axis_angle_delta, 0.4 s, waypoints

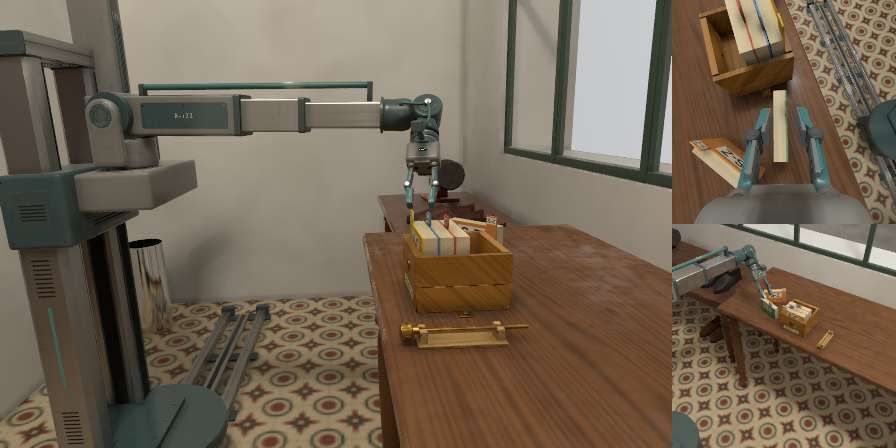R 753 -234 917, -17 -64 -75, -96 27 -2, 32. Camera 596 -1184 1090, -2 97 -22, 100 1 -5

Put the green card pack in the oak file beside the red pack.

position: -0.8 -2.3 -4.0; rotation: 0.42 0.81 -0.41 1.1
